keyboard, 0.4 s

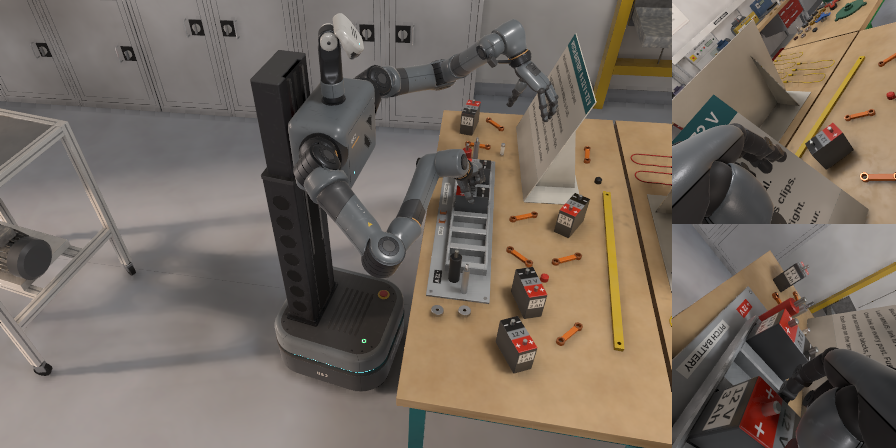R 338 1134 1320, 34 94 -9, 37 -5 93, 30, tips 16 14 124, 26 76 125, 6 45 64, -14 42 56. L 501 930 1439, -1 100 0, -75 -1 66, 96, tips 17 13 122, 29 -106 123, 6 -107 125, -18 -107 121. Base. Camera 1229, -5 68 73, 100 7 0

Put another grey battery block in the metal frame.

R> z9 thumb 1 -5 0 index 1 7 0 middle 0 0 7 ring 0 -1 6
